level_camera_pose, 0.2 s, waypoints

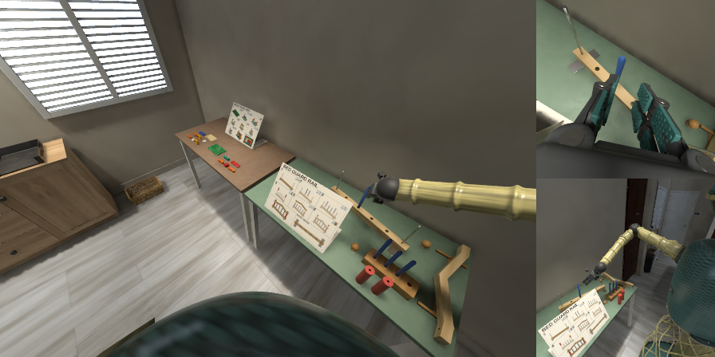R 505 633 570, 32 76 57, 88 -1 -48, 32. Base. Camera 884, 0 68 73, 100 0 0
R626658392532576557588499452032 B500500500

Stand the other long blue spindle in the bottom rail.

R624655380538577552581499442032
